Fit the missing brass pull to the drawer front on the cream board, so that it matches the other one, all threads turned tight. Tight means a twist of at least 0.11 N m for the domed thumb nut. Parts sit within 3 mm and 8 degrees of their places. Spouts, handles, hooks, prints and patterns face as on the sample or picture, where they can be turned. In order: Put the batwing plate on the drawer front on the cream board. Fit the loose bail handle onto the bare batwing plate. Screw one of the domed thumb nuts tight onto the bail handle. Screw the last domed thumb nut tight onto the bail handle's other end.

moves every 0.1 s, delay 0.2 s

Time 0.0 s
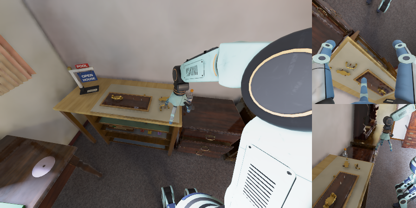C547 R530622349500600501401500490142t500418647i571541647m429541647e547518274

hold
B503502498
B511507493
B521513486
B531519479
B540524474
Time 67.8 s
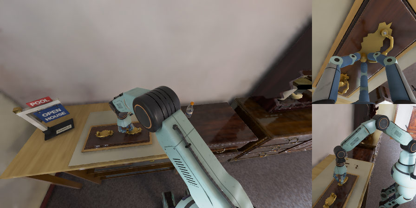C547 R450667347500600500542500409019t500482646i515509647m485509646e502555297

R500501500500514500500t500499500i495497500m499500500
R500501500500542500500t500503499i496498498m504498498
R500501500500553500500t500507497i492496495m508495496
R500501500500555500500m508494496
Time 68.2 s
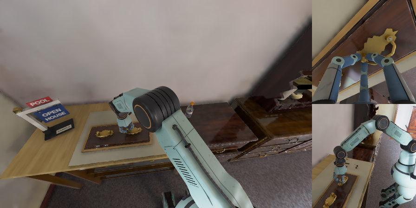C547 R450667347500600500538500407015t500483647i512506648m486508647e501555297

R500501500500556499500
R500500500500556499500
R500500500500555500500
R500501500500556500500
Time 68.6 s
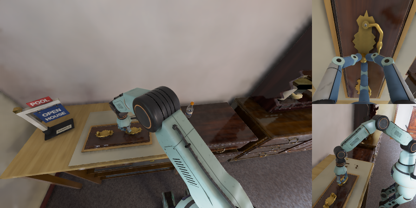C547 R450668347500600500456500410013t500485646i512506646m487508646e502555297

R501501500500556499500
R501500500500556499500
R501500500500555500500
R501500500500556500500
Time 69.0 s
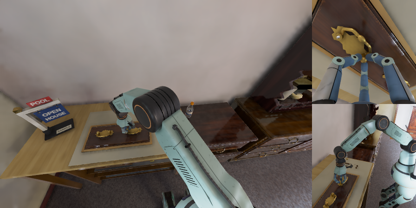C547 R450667347500600500401500483013t500485646i512507646m487509646e502555297

R501500500500557499500
R501501500500555499500i492496496m506492496
R501501500500555500500
R501500500500555500500
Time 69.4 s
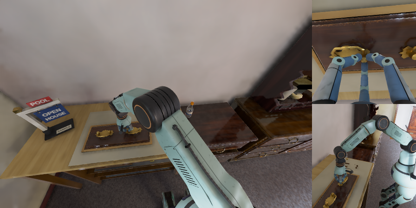C547 R450667347500600500416500555013t500486646i512507646m487509646e502555296

R502500500500556500500
R502500500500556499500
R502500500500555499500
R501501499500555500500
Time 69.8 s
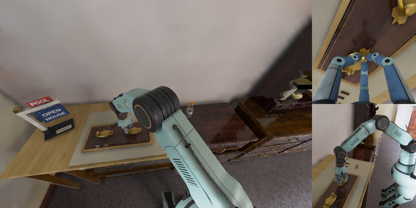C547 R450667347500600500496500600013t500486646i512507647m488508646e502555297

R501500499500556500500
R501500499500555500500
R501501499500555499500
R501500499500556499500
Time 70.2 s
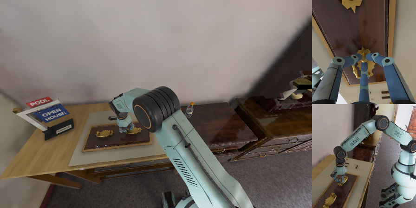C547 R450668347500600500571500570013t500485646i512507647m488508646e502555296

R501500499500556500500
R501500499500556500500
R501500499500555500500
R500500499500551499500
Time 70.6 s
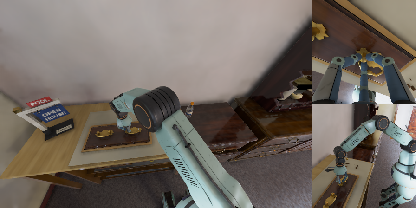C547 R450667347500600500600500492013t500485646i512507646m487507646e502555297

R500500499500532499500
R500500499500512500500
hold
Ri493497496m507496496
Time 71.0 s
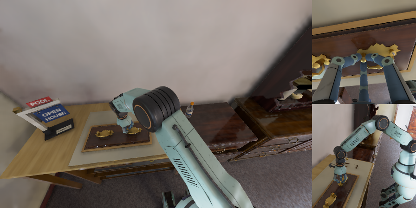C547 R450667347500600500584500446013t500484647i511507646m487507646e502555297

R500500499500499500500t500505498i495497498m505497498
R500500499500496500500t500502499i498499499m502499499
R499499499500489500500t500499500i501501500m499500500
R499498499500471500500t500497500i502501500m497501500
R500498500500454500500
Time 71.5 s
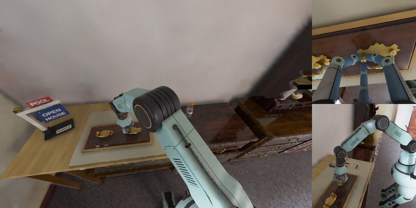C547 R450667347500600500585500447014t500484647i512507646m487507646e502555296

R500499500499447500500m499501500
R500500500499447500500
R500500500500446501500t500501500
R500500500500446501500
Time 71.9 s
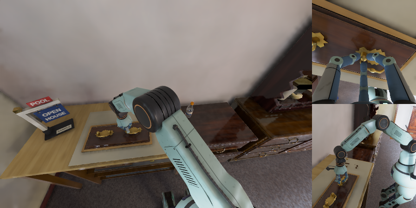C547 R450667347500600500600500504019t500481647i514508647m485508646e502555296

R500500500500445501500
R500500500500446500500
R500500500500446500500
R499500500499446500500i500499499
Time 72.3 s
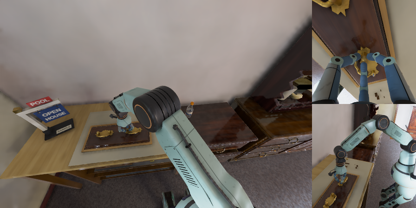C547 R450667347500600500565500576018t500482647i514508647m485508646e502555296

R500500500499446500500
R500500500500446501500
R500500500500446501500
R500500500500446500500
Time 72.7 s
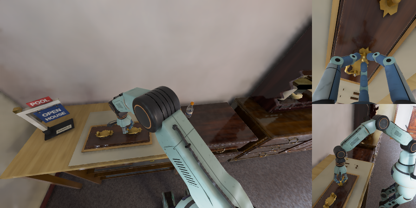C547 R450667347500600500479500598018t500482647i514508646m485508646e502555296

R500500500500446500500i501501501
R500500500500446500500
R500500500500446500500m499500500
R500500500500446500500i501501500m499501500
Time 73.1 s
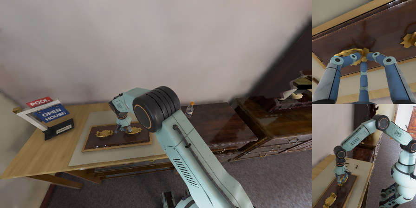C547 R450667347500600500420500560018t500482647i514508646m485508646e502555296

R500500500500446501500
R500500500499445501500
R500500500500446500500
R500500500500446500500
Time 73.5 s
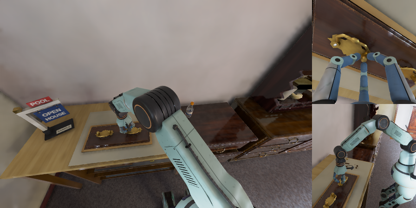C547 R450667347499600500404499472020t500482647i516509646m484509646e502555297

R500500500500446500500
R500500500500446500500
R500500500500446501500
R500500500500446501500
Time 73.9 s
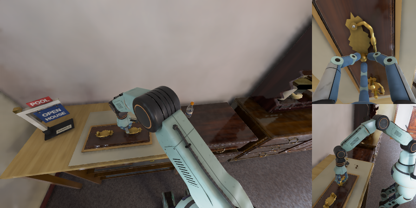C547 R450667347500600500455500411020t500482647i516509646m484509646e502555296

R500501500500446500500
R500501500500448500500t500505500i496498500m504498500
R500502500500463500500
R500502500500483500500t500501500i496498500
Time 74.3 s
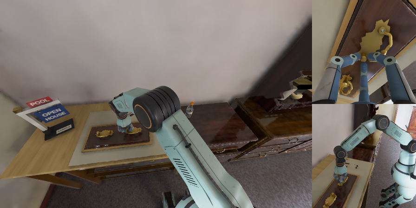C547 R450667347500600500534500406020t500482647i516509646m484509646e501555297

R500502499500514500500i496497500
R500501499500541500500t500505498i497498498m503498498
R500501500500554500500t500509497i493497496m506496497
R500501500500557500500t500510496i492497495m507495496
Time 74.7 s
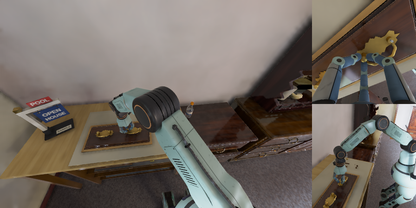C547 R450667347500600500547500412015t500484647i513507647m487508646e501555297

R500501500500556499500i492496496
R500501499500556499500t500508496
R500501499500556500500t500507497
R500501500500556500500
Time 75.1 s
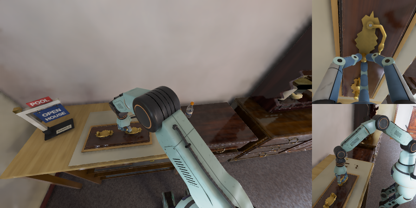C547 R450667347500600500457500410013t500486647i512507646m487508646e501555297

R500501500500556499500
R500501500500556499500
R500501500500556500500
R501501500500556500500
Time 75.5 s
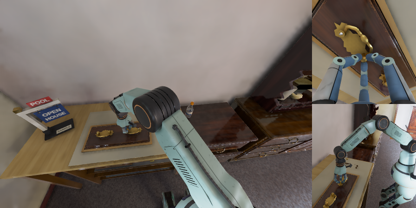C547 R450667347500600500404500473013t500486647i512507646m487508646e501555297

R501501500500556500500
R500501500500556500500
R500501500500555500500
R501501500500555499500
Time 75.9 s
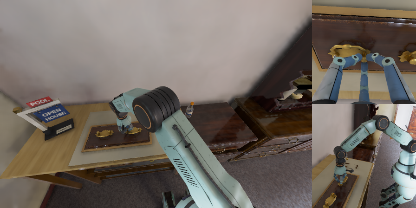C547 R450667347500600500416500554012t500486647i512508646m487508646e502555297

R501501500500556499500
R501501500500556500500
R501501500500555500500
R501501500500555500500
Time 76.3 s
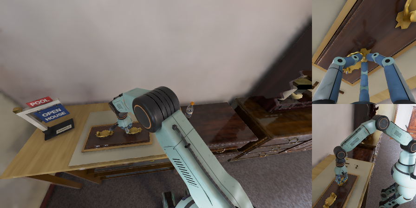C547 R450667347500600500485500599013t500486647i512508646m488508646e502555297

R501501500500556500500
R501501500500556499500
R501501499500555499500
R501501499500556500500m505493497
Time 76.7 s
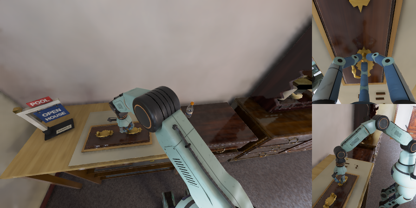C547 R450667347500600500564500577012t500486647i513507646m488508646e501555297

R501501500500557500500
R501501500500556499500
R500501500500555499500i489498495m504493497
R500501500500551499500
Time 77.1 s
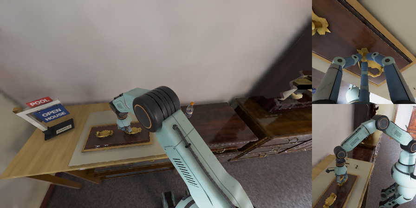C547 R450667347500600500600500503012t500486647i514506646m489508646e501555297

R501501500500533500500
R501501500500512500500
Ri488501496m503492497
hold
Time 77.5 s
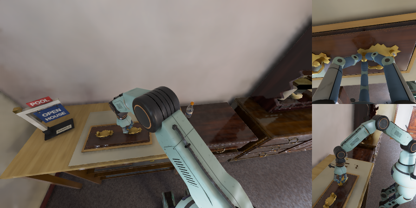C547 R450667347500600500585500448012t500486647i514505646m489508646e502555297

Rt500505498i492499497m503495498
R501500500500496500500t500502499i497500499m501498499
R502499500500490500500t500499500i501501500m499501500
R502498500500474500500t500497500i503502500m497502500
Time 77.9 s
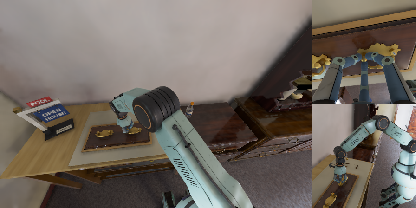C547 R450667347500600500584500446012t500486647i514505646m489508646e502555297

R501498500500458500500t500497500i503502500m497502500
R500499500500452500500m498501500
R500500500500452500500
R500500500500453500500i500501500m499500500
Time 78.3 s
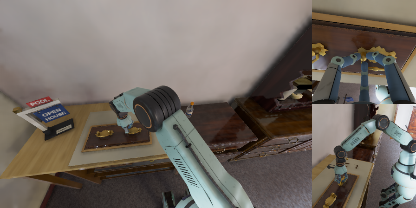C547 R450667347500600500600500490019t500482647i517506646m487510646e502555296

R500500500500454500500i500502500m498500501
R500500500499455501500i499502500
R500500500499457501500i500502500
R500502501500467500500
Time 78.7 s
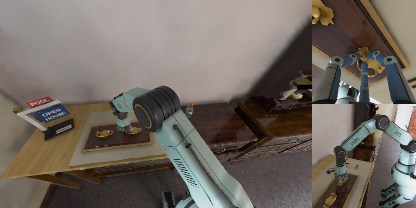C547 R450667347500600500582500557021t500481647i517508647m485510646e502555296

R500503500500481500500i500501500m499499500
R500504500500491500500
R500504500t500506499i496498500m504497500
R500503500500501500500
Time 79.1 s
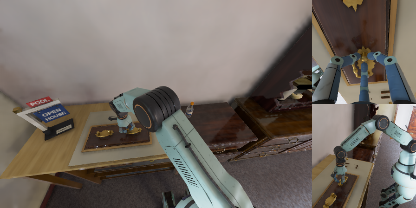C547 R450668347500600500551500586021t500481647i517509647m484510647e502555297

R500501500500503500500t500506500i496498500m505497500
R500500500500504500500t500499500i500500499m505497500
R500500500500505500500t500502499i498499499m501499499
R500501500500508500500t500510495i488493494m510494494
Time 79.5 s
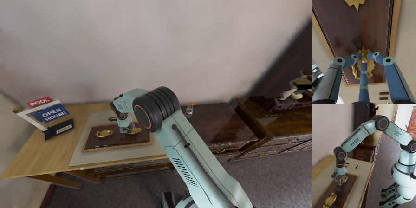C547 R450669347500600500552500585015t500485647i515508647m488507647e501556297

R500500500500512500500t500517492i480489489m517490488
R500500500500514500500t500517491i480489488m518489488
R500500501500515500500
R500500501500516500500t500515492
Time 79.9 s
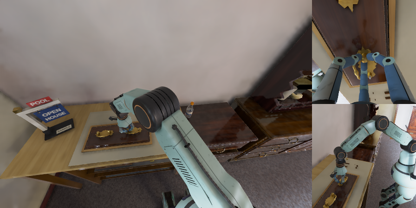C547 R450669346500600499564500577011t500487647i514507646m490506646e501556297

R500500501500516500500t500517491i477489486m519488487
R500500501500516500500t500519489i474488484m520487485
R500500501501517500500t500521488i471488482m522485483
R500500502501517500500i471489481m521484483
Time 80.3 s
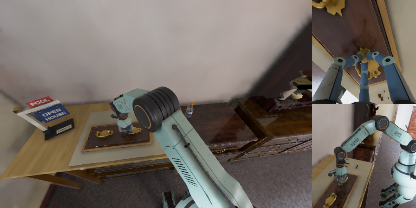C547 R450669346500600499579501562011t500487646i515506646m491507646e501556297

R500500502500516500500
R500500502500516500500i470490481
R500500502500516499500
R500499502500516499500m520483484
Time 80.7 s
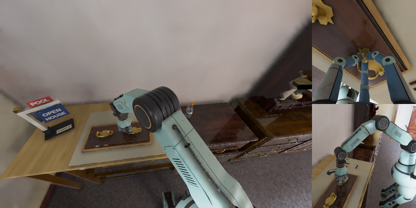C547 R450669346500600500592501538010t500487646i515505646m492507645e501556297

R501499502500517500500
R501500502500517500500
R501500502500516500500i469492481m519482483
R501499502500510500500
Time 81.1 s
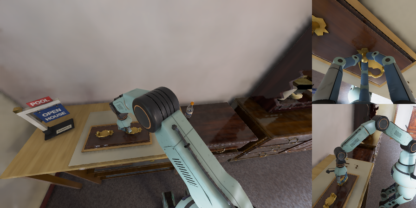C547 R450669346500600499598500518010t500487646i515505646m492507645e501556297

Rt501521488i468494481m517481484
hold
R500500500500500500500t501521488i467495481m516479484
Rt501521488
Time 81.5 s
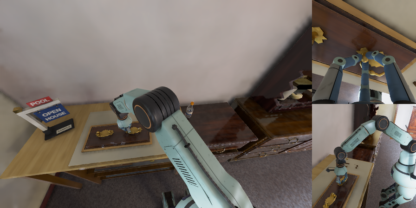C547 R450669346500600499600500503010t500487646i516504646m493508645e502556297

Rt501521488m515478484
Rt502521487i466496480
Rt502521487
R501500501500498500500t501513493i479494489m511490491
R501500501500491500500t500502499i496499499m502497499
R501500501500488500500t500498500i501501500m499501500
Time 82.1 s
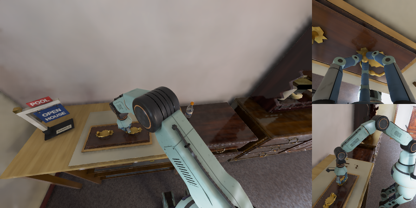C547 R450669346500600499600500505010t500488646i516504646m493508645e501556297

R500499501500492500500t500496500i503502500m497502500
R500496501t500494500i505504500m493504500
R501489500t500494500i504505500m491503500
R505482501500499500500i499503500m492501501
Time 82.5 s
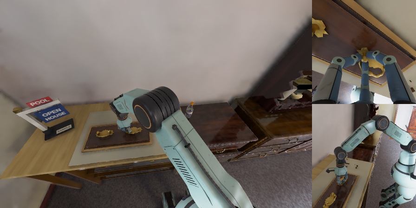C547 R450669346500600500598500517016t500484647i518505647m491509646e501556297

R513475505500496500500t500499500i497502500m496499501
R525475510499489500500
R539482516499476500500
R550492519500463500500
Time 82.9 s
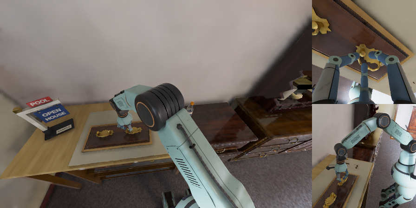C547 R454660348500600500597501523026t500479647i519510647m482511647e507549296

R556497521500454500500
R557500522500449500500
R557502522500447500500m499500500
R557502522500446500500
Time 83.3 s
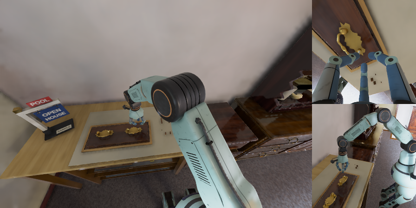C547 R476656356500600499569501572026t500479647i518510647m482511647e519543299

R556501522500446500500
R556501522500446500500
R556501522500447500500
R557501522500446500500
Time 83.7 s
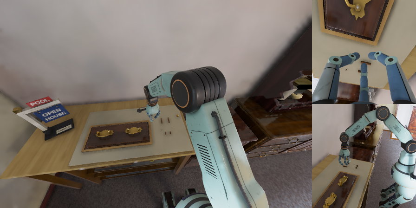C547 R502657366500600499495501600026t500479647i518510647m482511647e531542303

R556502522500447500500
R555502522501447500500
R554504521501446500500
R550507519501447500500
